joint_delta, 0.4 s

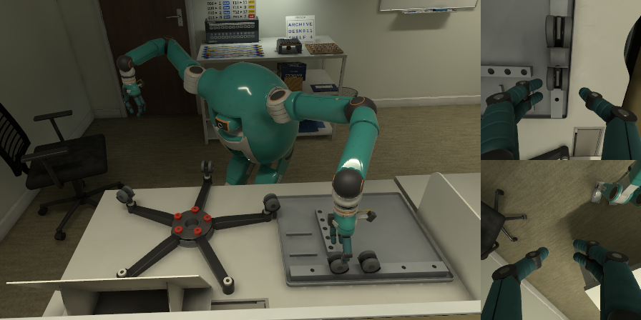R joints 114 139 -85 130 107 -87 -84, 282 -473 192, 1 0 -100, -18 98 0, 38, tips 0 -28 146, 12 27 147, -12 27 146. L joints 98 111 -88 78 -74 77 27, 413 653 132, -2 7 -100, 78 63 3, 56, tips 0 37 145, 12 -36 147, -12 -36 147. Torso joints 379. Base. Camera 1059 841 872, -63 -54 -56, -63 77 -3

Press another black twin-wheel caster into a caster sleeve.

R500500500500500500499501t500500500i500500500m500500500 L467491479499520463499501t500499501i500500500m500499500 B500500500
